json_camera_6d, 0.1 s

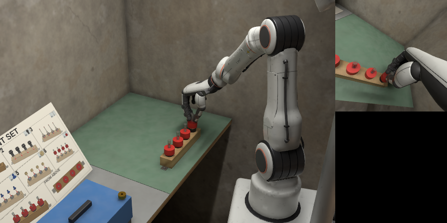R 105 22 1682, -3 84 54, -73 -38 56, 2, tips 21 53 177, 34 77 178, 9 76 178, -15 59 83, -31 58 75. Base. Camera 959, -1 -87 -49
{"arm": {"position": [0.105, 0.022, 1.682], "rotation": [-0.679, 0.376, -0.631, -0.733, -0.384, 0.561], "gripper": 0.002, "thumb": [0.021, 0.053, 0.177], "index": [0.034, 0.077, 0.178], "middle": [0.009, 0.076, 0.178], "ring": [-0.015, 0.059, 0.083], "little": [-0.031, 0.058, 0.075]}, "base": [0.000, 0.000, 0.000]}

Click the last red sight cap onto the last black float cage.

{"arm": {"position": [0.105, 0.027, 1.685], "rotation": [-0.679, 0.376, -0.630, -0.733, -0.385, 0.560], "gripper": 0.000, "thumb": [0.022, 0.059, 0.175], "index": [0.033, 0.074, 0.177], "middle": [0.008, 0.074, 0.177], "ring": [-0.015, 0.060, 0.083], "little": [-0.030, 0.058, 0.075]}, "base": [0.000, 0.000, 0.000]}
